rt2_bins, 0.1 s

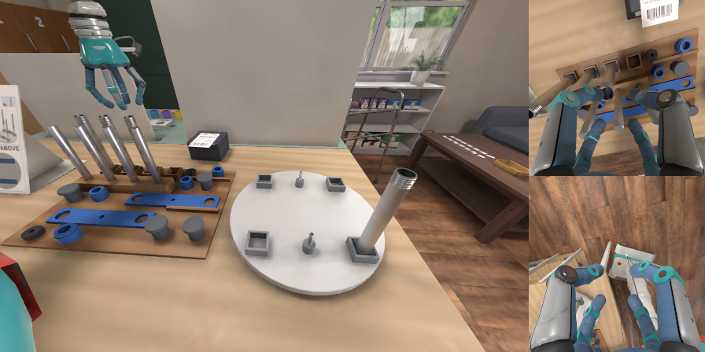R 299 -401 1141, 0 0 -100, -87 49 0, 46, tips 0 -30 123, 30 0 123, 0 30 123, -30 0 123. L 362 591 1018, 0 0 -100, 84 -54 0, 46, tips 0 29 122, 30 0 123, 0 -30 123, -30 0 123. Base. Head 32 36. Camera 150 47 1129, 69 43 -59, 53 -85 0

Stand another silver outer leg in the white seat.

0 128 128 128 128 128 128 161 128 128 128 128 128 128 128 128 128 128 128 128 128 131 129 128 128 128 162 128 128 128 128 128 128 128 128 128 128 128 128 128 128 128 128 128
